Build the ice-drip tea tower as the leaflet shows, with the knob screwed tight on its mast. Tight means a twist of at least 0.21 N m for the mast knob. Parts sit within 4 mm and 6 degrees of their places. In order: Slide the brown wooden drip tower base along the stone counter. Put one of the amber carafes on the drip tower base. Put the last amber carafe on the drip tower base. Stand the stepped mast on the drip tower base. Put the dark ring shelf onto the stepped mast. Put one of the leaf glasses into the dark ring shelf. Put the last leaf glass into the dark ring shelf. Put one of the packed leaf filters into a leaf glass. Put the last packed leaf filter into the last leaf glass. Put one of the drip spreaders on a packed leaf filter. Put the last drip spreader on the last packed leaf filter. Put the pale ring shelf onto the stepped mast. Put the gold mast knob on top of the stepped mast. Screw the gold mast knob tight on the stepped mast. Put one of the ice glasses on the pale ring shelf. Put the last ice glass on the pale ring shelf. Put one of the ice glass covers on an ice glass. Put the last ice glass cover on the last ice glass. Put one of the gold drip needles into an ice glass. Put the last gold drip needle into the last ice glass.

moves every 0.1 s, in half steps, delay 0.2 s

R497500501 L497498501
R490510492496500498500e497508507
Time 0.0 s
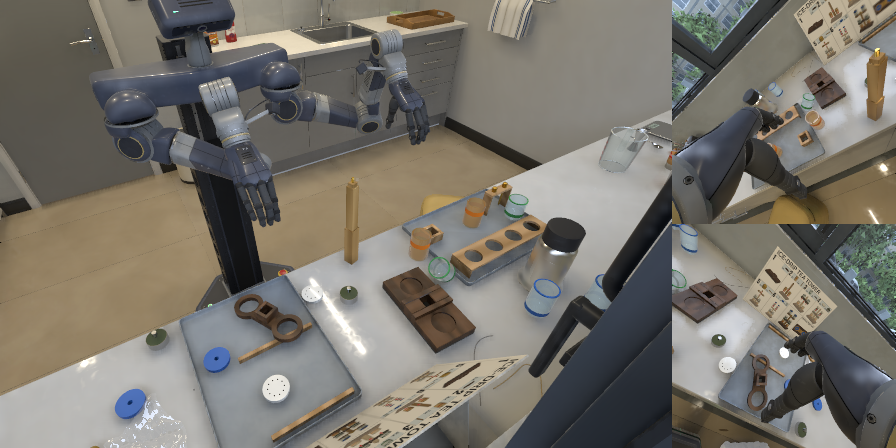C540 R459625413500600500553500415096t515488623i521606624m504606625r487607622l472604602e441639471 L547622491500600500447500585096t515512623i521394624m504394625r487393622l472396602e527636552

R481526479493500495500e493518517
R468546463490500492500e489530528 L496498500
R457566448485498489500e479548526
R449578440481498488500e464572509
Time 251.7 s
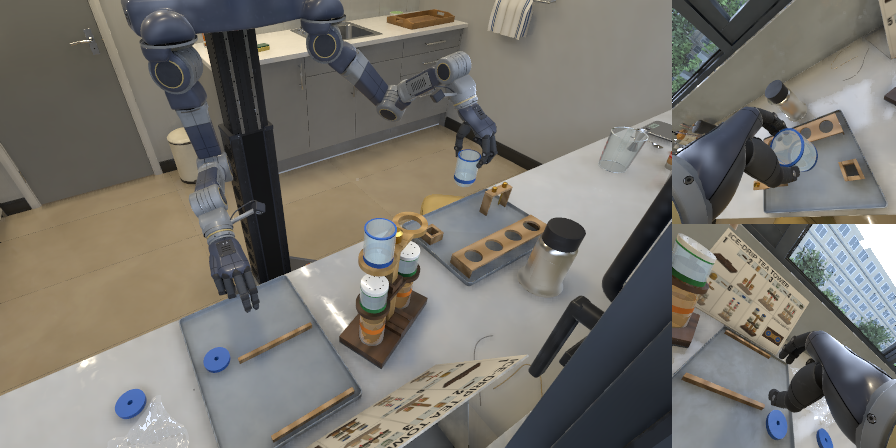C540 R451661376518591462539458418051t515514624i524580625m506579625r490540566l479539560e409647488 L587627464498600500433499574050t515487624i524420626m506423625r490458556l478458551e550620541

L428434407500516500500e528448421
L427436409499516502500e520446415
L426438407497514501500e510444413
L427442405498514499500
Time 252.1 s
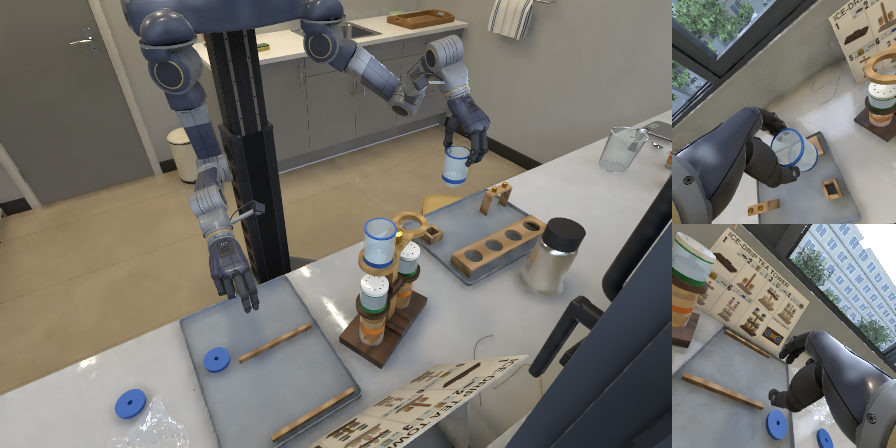C540 R451661376518591462539458418051t515514624i524580625m506579625r490540566l479539560e409647488 L572613444498600501442498581050t515487624i523421625m507423625r490457556l478458551e556608524

L423454403500516500500
L422468401499516502500
L424486401497516501500
L428500407498514499500e466474432
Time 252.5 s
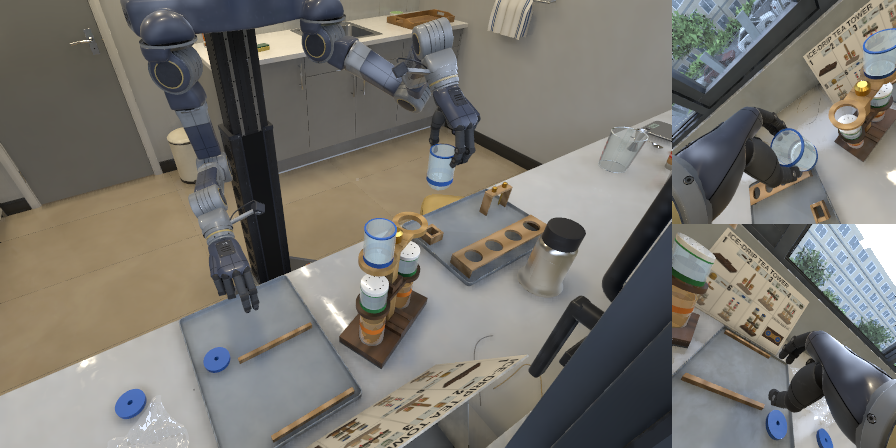C540 R451661376518591462539458418051t515514624i524580625m506579625r490540566l479539560e409647488 L555602422497600501452498588050t515487624i523421625m507423625r490457556l478458551e554597504

L443510429498510499500e471480449
L462512452498508499500
L481506477
hold
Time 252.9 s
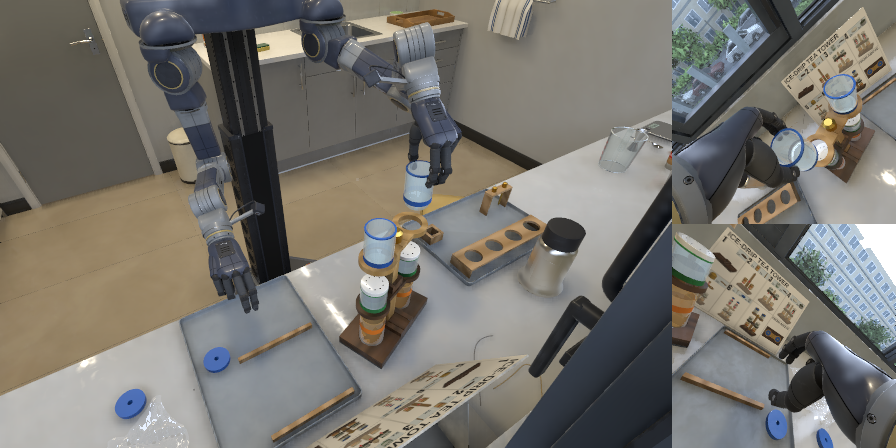C540 R451661376518591462539458418051t515514624i524580625m506579625r490540566l479539560e409647488 L541603404497600501460498592050t515487624i523421625m507423625r490457556l478458551e547592492

hold
L500500504
hold
L498500504
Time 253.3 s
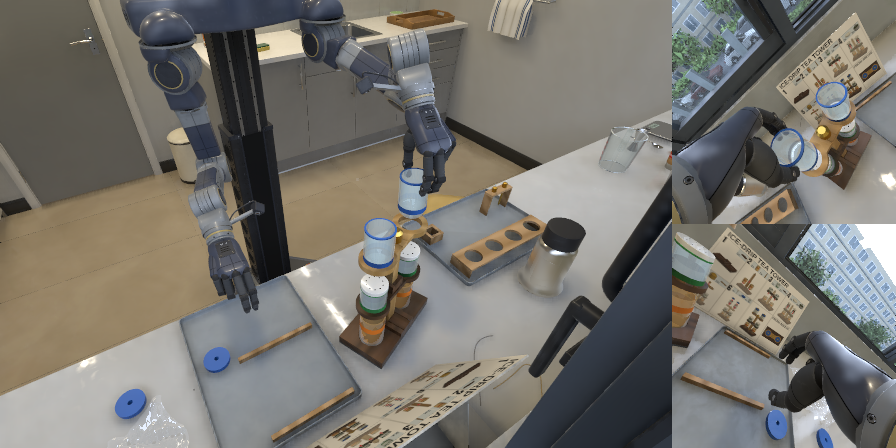C540 R451661376518591462539458418051t515514624i524580625m506579625r490540566l479539560e409647488 L540603402497600501462498592050t515487624i523421625m507423625r490457556l478458551e546592492

L500500504
hold
hold
hold
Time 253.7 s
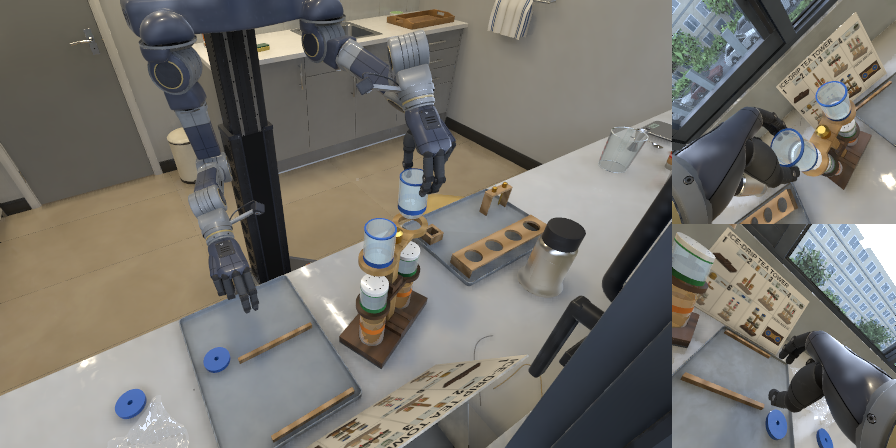C540 R451661376518591462539458418051t515514624i524580625m506579625r490540566l479539560e409647488 L540604402497600501462498592050t515487624i523421625m507423625r490457556l478458551e547593492

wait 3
Lt503477496
hold
L497496503
hold
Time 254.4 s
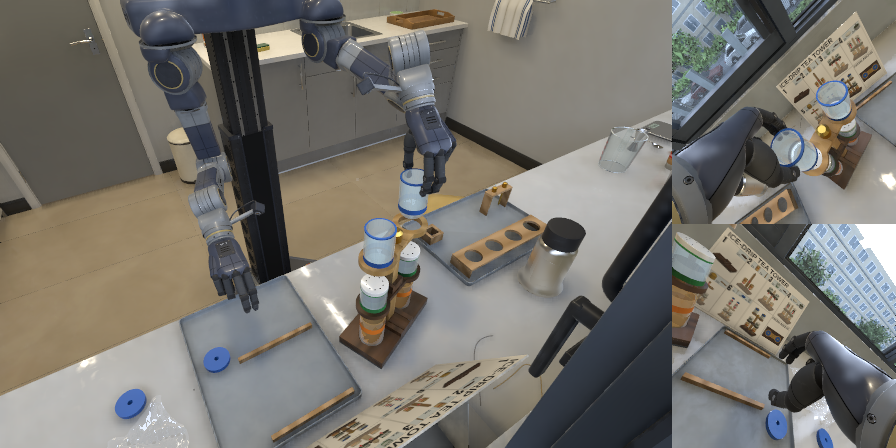C540 R451661376518591462539458418051t515514624i524580625m506579625r490540566l479539560e409647488 L540604402497600501462499592050t515487625i523421625m507423625r490457556l478458551e547593492

hold
hold
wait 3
L504506502498500506500
L508516501496500509500
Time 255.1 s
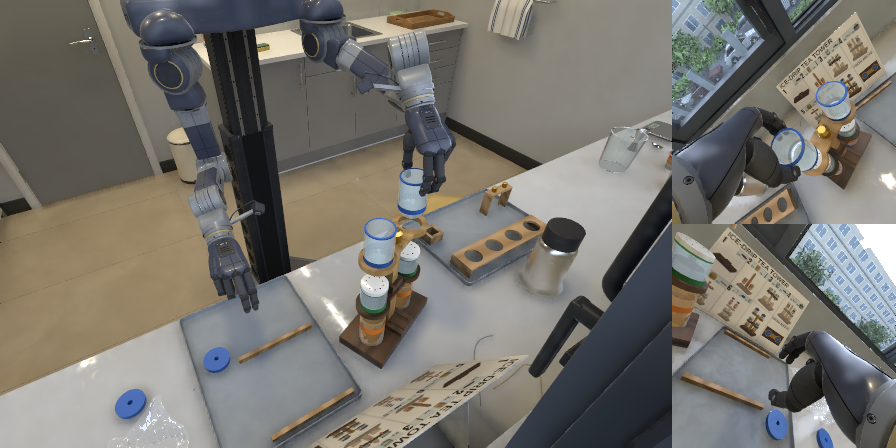C540 R451661376518591462539458418051t515514624i524580625m506579625r490540566l479539560e409647488 L540604402497600500462499592050t516487625i523421625m507423625r490457556l478458551e547593492

L506522502497500507500t500477496
L501524503
L499528502
L499532502
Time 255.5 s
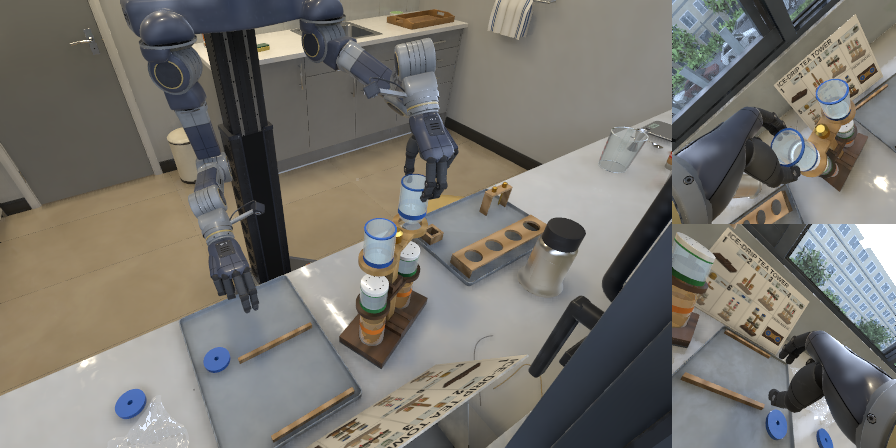C540 R451661376518591462539458418051t515514624i524580625m506579625r490540566l479539560e409647488 L541608402492600499462498592050t515487624i523421625m507423625r490457556l478458551e547596494

L499528502
L499522502
hold
L498502504
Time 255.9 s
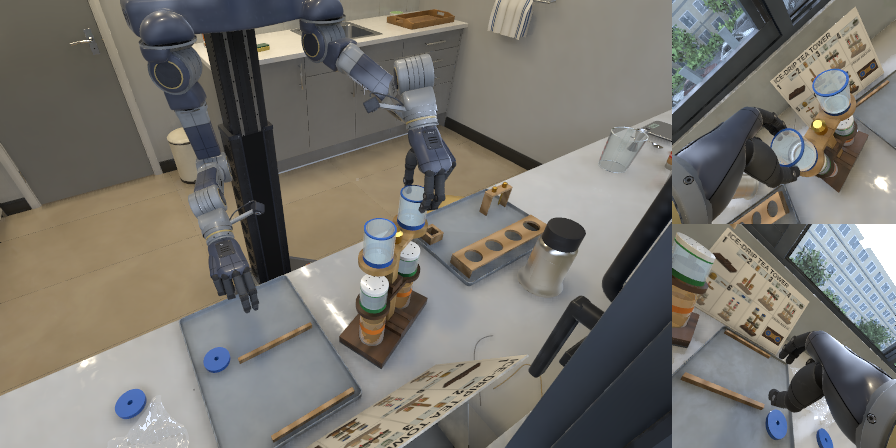C540 R451661376518591462539458418051t515514624i524580625m506579625r490540566l479539560e409647488 L541615402493600499462498592050t514487624i523421625m507423625r490457556l478458551e546600495

hold
hold
R484516491507498505500t500492500i500508500m500509500 Lt501489499i499506500m500505499
R469534481516496509500t500486500i500514500m500514500 L497502501500498500500t501500500i500500501m500501500
R455550468525494513500m500512500 Lt500501500i500499500m500499500
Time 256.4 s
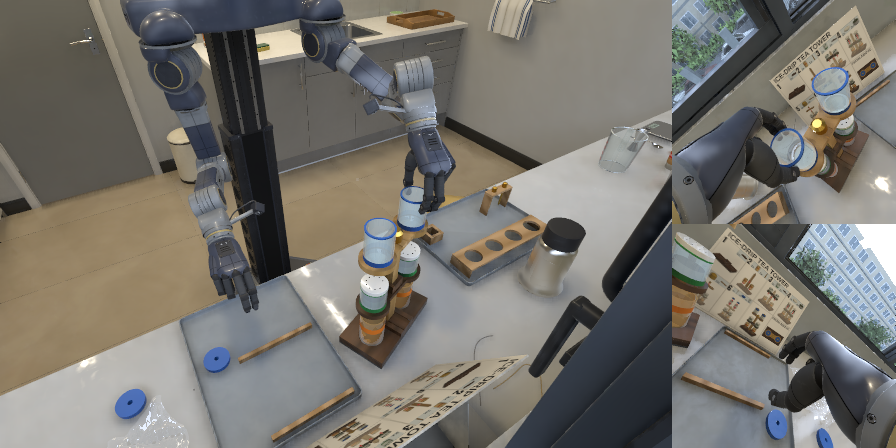C540 R450662376517591463540459418051t515514624i524580625m506579625r490540566l479539560e412647487 L541615402493600498462499592050t514487624i523421625m507423625r490457556l478458551e546600496

R443560459530490517500 Lt500502500i500497500m500497500
R438564455532488517500 Lt500503500i500496499m500496500
R436564456530490517500 L497494501t500507500i500493500m500491500r500501502l500501501
R445550464524494514500 L497462503t500507500i500493500m500490500r500500504l501502505
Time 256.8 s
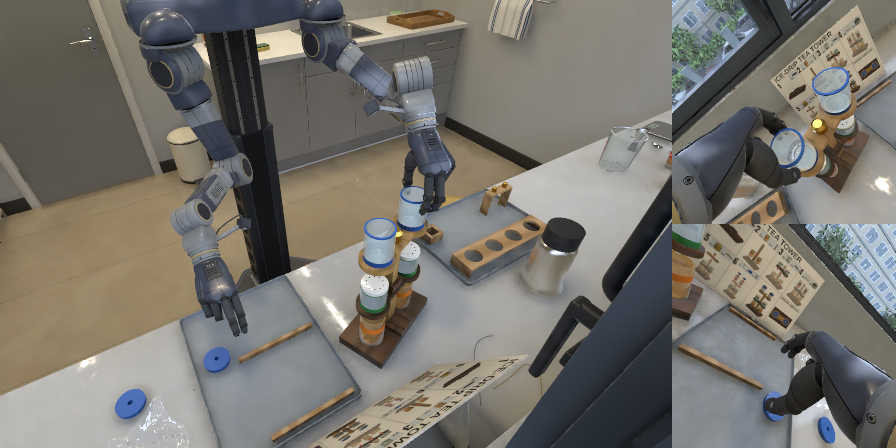C540 R440674369509598482548480415078t514500624i524593625m506593625r490540566l479539560e430641471 L541615402493600498461499592055t515490624i523418626m507421625r490457556l478458551e546601495

R462534478517496511500 L501430507i500495500r500501504l501501504
R480516492508498508500 L534450518501496498500r500503504l501502504e516466502
R492504499 L568496535501490498500r500502504l500501504e523494527
L577536560501486498500r500501505l500500504e525530554
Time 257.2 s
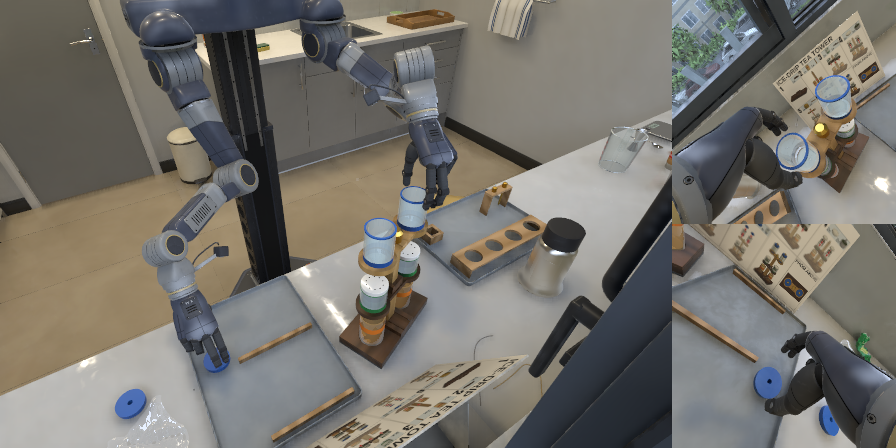C540 R429685362501600500553500415078t514500624i524593625m506593625r490540566l479539560e432637457 L542606402493600498461499592071t515497625i524410626m507411625r490458560l479460555e548595495

L569558580502486496500t500499500
L551570592502486496500
L533576598502486496500
L526578599502486496500
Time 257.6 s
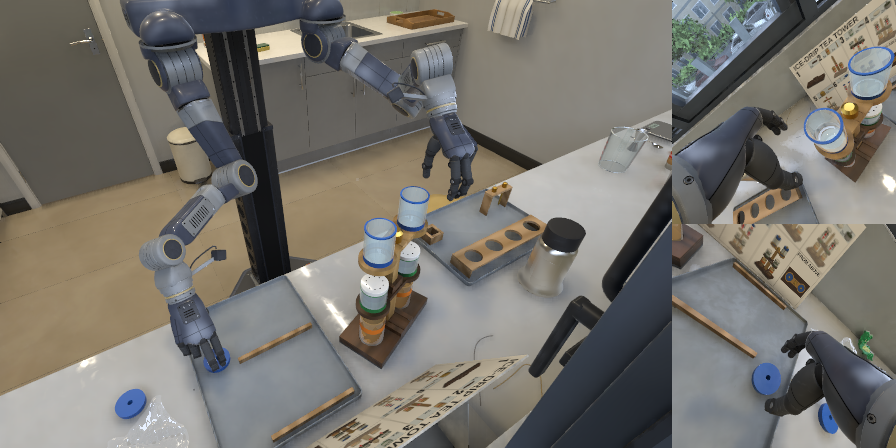C540 R429685362500600500553500415078t514500624i524593625m506593625r490540566l479539560e432637457 L558615416495600499451499587072t515497624i524410625m507410625r490460565l478461559e552606510

L525578597502486496500
R499498502 L526576595503486497500e470562587
L523572590503488497500e465554581
L518556572502490496500
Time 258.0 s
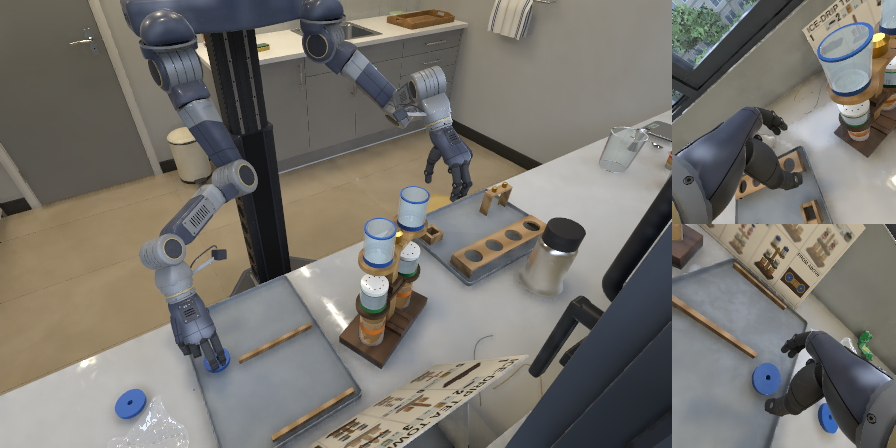C540 R429685362500600500553500415078t514500624i524593625m506593625r490540566l479539560e432637457 L564633437498600499442500582071t515497624i524410625m507410625r490460566l478460559e547622530

L512538550501492498500
L505520526
hold
hold
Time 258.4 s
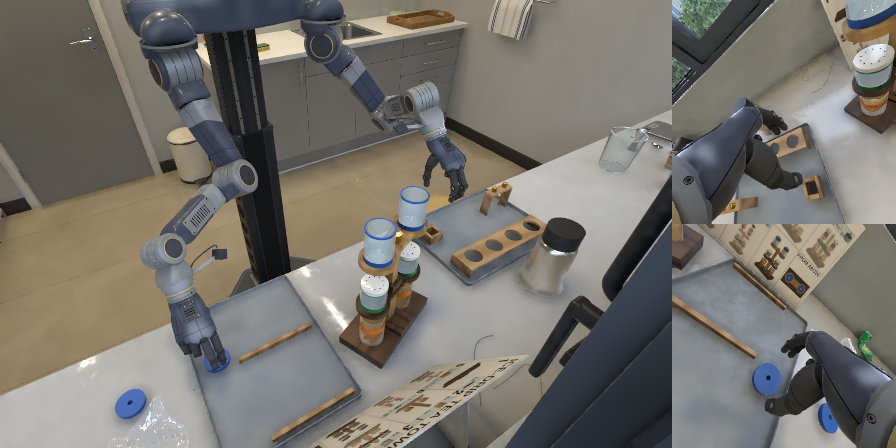C540 R429685363500600500553500415078t514500624i524593625m506593625r490540566l479539560e432637457 L569644451500600499436500577071t515497624i524410625m507410625r490460566l478460559e540630540

hold
hold
hold
hold
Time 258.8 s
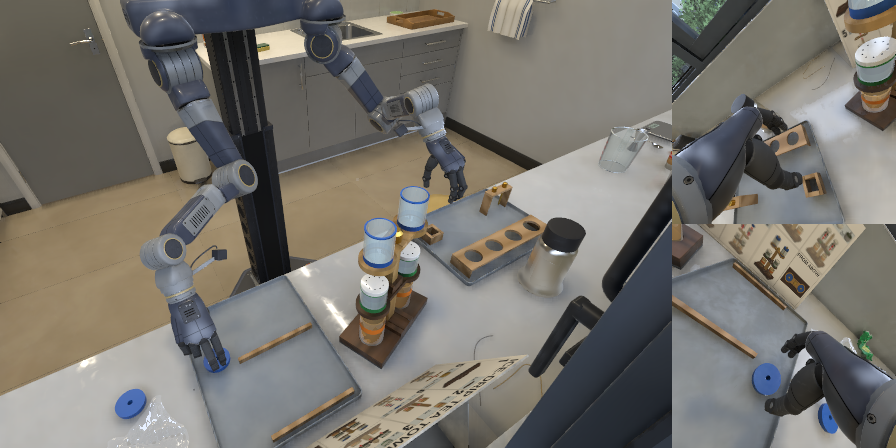C540 R429685362500600500553500415078t514500624i524593625m506593625r490540566l479539560e432637457 L569644451500600500436500577071t515497624i524410625m507410625r490460566l478460559e540630540

R501500503
hold
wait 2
R498514504
R498532504
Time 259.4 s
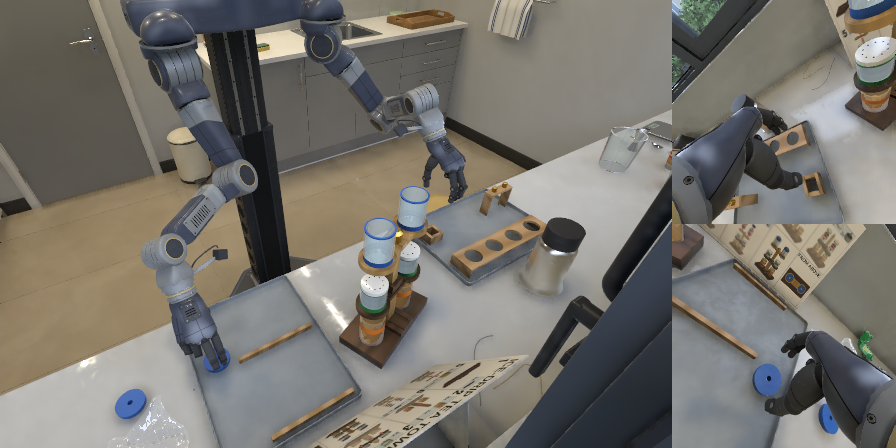C540 R430685363500600500553500415078t514500624i524593625m506593625r490540566l479539560e432637457 L569644451500600500436500577071t515497624i524410625m507410625r490460566l478460559e540630540

R497540501e499498497
R500538500t500507500i500494500m500496500
R500534500t500514500i500486500m500488500 L499500502
R498530504t500514500i500486500m500488500
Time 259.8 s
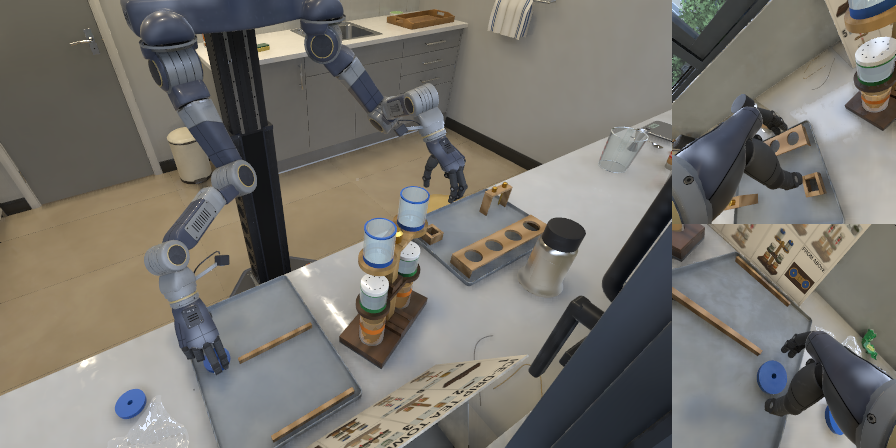C540 R429692363500600500553500415078t515500624i524593625m506593625r490540566l479539560e431637458 L569644451500600500436500577071t515497624i524410625m507410625r490460566l478460559e540630540

R498518504t500511500i500493500m500488500
Rt500499500i500500501m500495500
Rt501503500i500498500m500499500
Rt501511499i499494499m500497499r500500498l500501498
